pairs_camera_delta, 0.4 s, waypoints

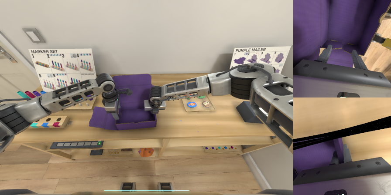R 42 86 611, -1 47 88, 100 -7 5, 9. L -162 80 544, 0 66 75, 7 75 -66, 63. Base. Head 0 49. Camera 1341, 0 -66 -75

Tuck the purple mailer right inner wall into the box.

R: position x=+1 y=+9 z=+6 rotation rx=+18.1 ry=-1.9 rz=+1.3 grip=-3 | L: position x=-1 y=+13 z=+9 rotation rx=-0.6 ry=-0.1 rz=+0.1 grip=+2 | base forward=+0 left=+0 turn_left=+0.0
